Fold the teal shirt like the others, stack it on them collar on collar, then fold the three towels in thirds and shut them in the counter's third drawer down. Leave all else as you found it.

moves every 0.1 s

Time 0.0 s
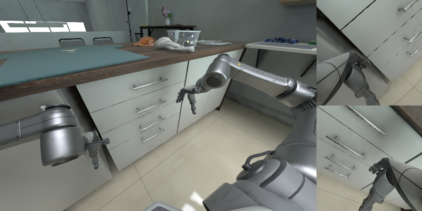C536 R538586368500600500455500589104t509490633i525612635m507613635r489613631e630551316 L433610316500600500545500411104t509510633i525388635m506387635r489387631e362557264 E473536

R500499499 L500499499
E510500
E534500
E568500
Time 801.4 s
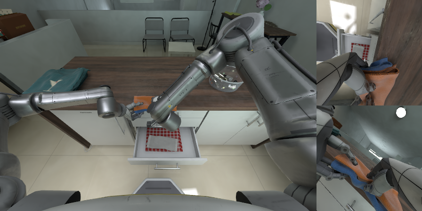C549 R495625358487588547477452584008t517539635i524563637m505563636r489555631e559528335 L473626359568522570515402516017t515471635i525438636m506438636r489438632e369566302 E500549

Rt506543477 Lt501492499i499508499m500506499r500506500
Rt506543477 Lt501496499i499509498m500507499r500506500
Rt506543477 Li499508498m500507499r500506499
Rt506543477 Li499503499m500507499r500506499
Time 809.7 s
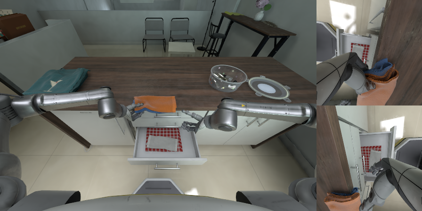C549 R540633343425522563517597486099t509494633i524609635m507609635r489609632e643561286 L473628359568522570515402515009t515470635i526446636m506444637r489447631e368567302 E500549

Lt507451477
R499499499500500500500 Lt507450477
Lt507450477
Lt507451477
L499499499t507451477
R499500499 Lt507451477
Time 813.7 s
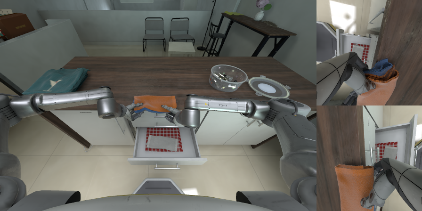C549 R513632357432522570536593506078t511505633i524599635m507600635r489602631e617581310 L473627359568522570515402515009t515470635i526446636m506444637r489447631e368567301 E500549

R502497498t501506500i500495500m500495500r500495500 Lt507450477
R502497498t501505500i500495500m500495500r500495500 Lt507450477
Rt501505500i501495500m500495500r500495500 Lt507451477
R501497498t501505500i501495500m500495500r500495500 Lt507451477
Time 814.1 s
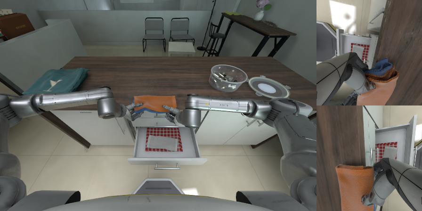C549 R514631357432522570536593506064t512512633i525592635m506593635r489595631e618580310 L473627359568522570515402515009t515470635i526446636m506444637r489447631e368567301 E500549

R501497498i500495500m500495500r500495500 Lt507451477
R502497498t501504500i500495500m500495500r500495500 Lt507450477
R502497498i500495500m500495500r500495500 Lt507450477
Rt500503501i500495500m500495500r500495500 Lt507451477
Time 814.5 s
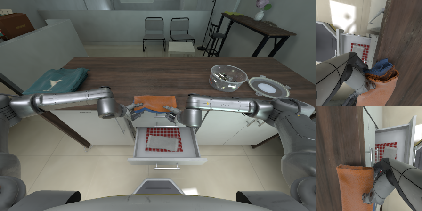C549 R514630356432522570536593506053t513517633i525586635m506587635r489589631e619579309 L473627359568522570515402515009t515470635i526446636m506444637r489447631e368567301 E500549

R501498498t500503501i500495500m500495500r500495500 Lt507451477
R502497498t500503500i500495500m500495500r500495500 Lt507451477
R502497498499501501500t501504500i500495500m500495500r500495500 Lt507450477
R502497499498501503500t501504500i500495500m500495500r500495500 Lt507450477
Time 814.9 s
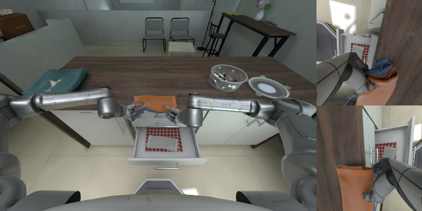C549 R515630356432522570535594504043t514521634i525580635m506581635r489583631e619579309 L473627359568522570515402515009t515470635i526446636m506444637r489447631e368567301 E500549

R502497500497501504500i500495500m500495500r500495500 Lt507450477
R502496501496501504500t501504500i500495500m500495500r500495500 Lt507451477
R502496501496501504500t501504500i500495500m500495500r500495500 Lt507451477
R502496501496501504500t501504500i500495500m500495500r500495500 Lt507450477
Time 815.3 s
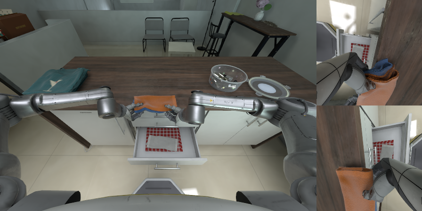C549 R516628356432522570529596498032t514525634i525573635m506574635r489576631e621578308 L473627359568522570515402515009t515470635i526446636m506444637r489447631e368567301 E500549

R502496501496501504500t501504500i500495500m500495500r500495500 Lt507450477
R502497503496501505500t501504500i500495500m500495500r500495500 Lt507450477
R502497503496501505500t501504500i500495500m500495500r500495500e502494499 Lt507451477
R502497503496502504500t501504500i500495500m500495500r500495500 Lt507451477
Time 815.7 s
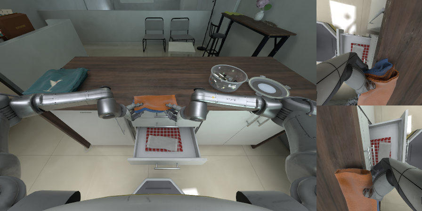C549 R516627358432522570523597492023t515529634i525568636m506568635r489570631e623576307 L473627359568522570515402515009t515470635i526446636m506444637r489447631e368567301 E500549

R502496503496501504500t501505500i500494500m500495500r500495500 Lt507450477
R501497503496501504500t501505500i500494500m500495500r500495500 Lt507450477
R501497503496501504500t501506500i500494500m500495500r500494500 Lt507450477
R501497502497501504500t501507500i500493500m500495500r500494500 Lt507451477
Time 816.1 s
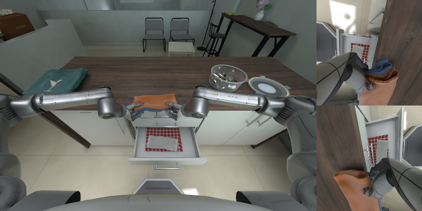C549 R517627359432522570517597485015t515532635i525563636m506563636r489563632e624574307 L473628359568522570515402515009t515470635i526446636m506444637r489447631e368567301 E500549

R501497501498501503500t501508499i499492499m500494499r500494500 Lt507451477
Rt501503499i499491499m500493499r500494500 Lt507450477
Ri499494499m500493499r500494500 Lt507450477
Ri499496499m500493499r500494500 Lt507450477
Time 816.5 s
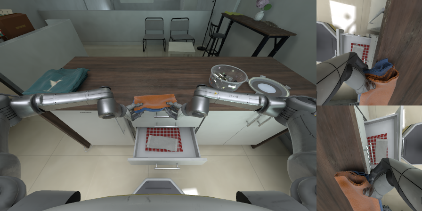C549 R517626360432522570515598484013t515529635i525558637m507559637r489556632e625574306 L473628359568522570515402515009t515470635i526446636m506444637r489447631e368567301 E500549

Rm500493499r500494499 Lt507451477
Rt501506499i500498499m500492499 Lt507451477
Rt502516496i498490496m500495497 Lt507450477
Rt504530490i496482493m499492494 Lt507450477
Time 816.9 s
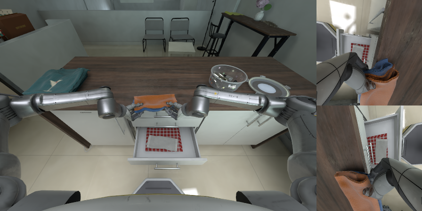C549 R517626360432522570515598484010t515530635i525557636m507557637r489551631e625574306 L473628359568522570515402515009t515470635i526446636m506444637r489447631e368567301 E500549

Rt506543482i494475489m498488492 Lt507450477
Rt506546479i494473487m498485492 Lt507451477
Rt506545479i494473487 Lt507451477
Rt506544478 Lt507450477
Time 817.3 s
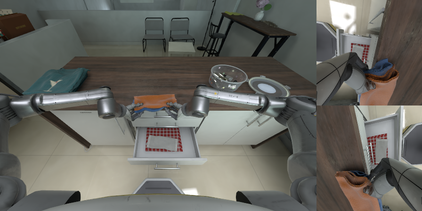C549 R517626360432522570515598484006t516534635i526556636m501556636r489550630e625574306 L473628359568522570515402515009t515470635i526446636m506444637r489447631e368567301 E500549

Rt506545478i492473486r500501501 Lt507450477
R500499498t506545478m504486493 Lt507450477
Rt506545478 Lt507451477
Rt506545478m504485492 Lt507451477
Rt506545478 Lt507450477
Rt506545478 Lt507450477
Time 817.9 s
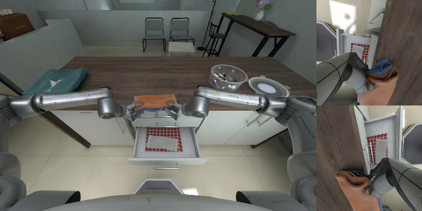C549 R517626359432522570515598484006t516534635i526556636m501556636r489550631e625574306 L473628359568522570515402515009t515470635i526446636m506444637r489447631e368567301 E500549

Rt506545478 Lt507450477
R500500497t506545478 Lt507450477
R500500491t506545478 Lt507450477
R501500487t506545478 Lt507450477
R501500485t506545478 Lt507451477
